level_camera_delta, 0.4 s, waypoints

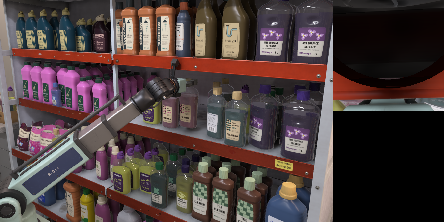R 102 209 1304, 59 0 80, 80 0 -59, 33. Base. Camera 1530, 0 25 97, 100 0 0

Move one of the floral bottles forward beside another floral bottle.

R420490470499500500467 B500500500
